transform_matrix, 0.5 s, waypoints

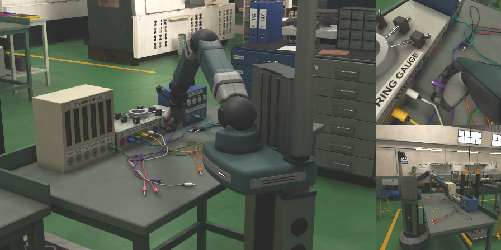R 64 -666 39, 54 -9 -84, -75 -50 -43, 1, tips 17 35 106, 19 56 108, 7 45 62. Base. Camera 835 1563 767, -35 -89 -28, -93 37 0
matrix: 0.379 -0.750 0.542 0.064 -0.861 -0.500 -0.090 -0.666 0.338 -0.433 -0.835 0.039; gripper: 0.001; thumb: 0.017 0.035 0.106; index: 0.019 0.056 0.108; middle: 0.007 0.045 0.062
base: 0.000 0.000 0.000

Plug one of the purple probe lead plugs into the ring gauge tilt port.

matrix: 0.342 -0.757 0.557 0.078 -0.884 -0.460 -0.082 -0.686 0.318 -0.465 -0.826 0.028; gripper: 0.000; thumb: 0.019 0.051 0.095; index: 0.022 0.039 0.097
